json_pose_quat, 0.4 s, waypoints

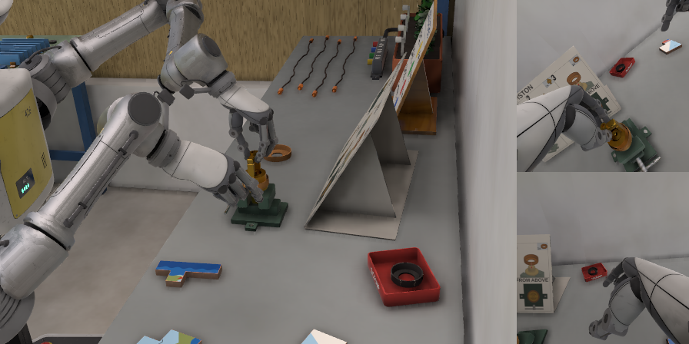R 607 -218 1017, 28 51 -81, 87 -50 -1, 48, tips 11 7 134, 16 95 136, 7 47 80, -11 43 71. L 614 19 971, 0 0 -100, -97 26 0, 9, tips 17 -38 134, 26 -63 135, 8 -63 135, -11 -47 60. Base. Camera 755 -1181 1557, -10 88 -46, 99 7 -7
{"right": {"position": [0.607, -0.218, 1.017], "rotation": [0.158, -0.825, -0.476, -0.262], "gripper": 0.048, "thumb": [0.011, 0.007, 0.134], "index": [0.016, 0.095, 0.136], "middle": [0.007, 0.047, 0.080], "ring": [-0.011, 0.043, 0.071]}, "left": {"position": [0.614, 0.019, 0.971], "rotation": [0.000, 0.609, -0.793, 0.000], "gripper": 0.009, "thumb": [0.017, -0.038, 0.134], "index": [0.026, -0.063, 0.135], "middle": [0.008, -0.063, 0.135], "ring": [-0.011, -0.047, 0.060]}, "base": [0.000, 0.000, 0.000]}

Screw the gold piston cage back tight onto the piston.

{"right": {"rotation": [0.157, -0.825, -0.476, -0.262], "index": [0.016, 0.095, 0.135], "middle": [0.007, 0.048, 0.079], "ring": [-0.011, 0.044, 0.071]}, "left": {"position": [0.614, 0.019, 0.970], "rotation": [0.001, 0.609, -0.793, 0.001], "gripper": 0.012, "thumb": [0.016, -0.037, 0.134], "index": [0.026, -0.065, 0.136], "middle": [0.007, -0.065, 0.135]}}
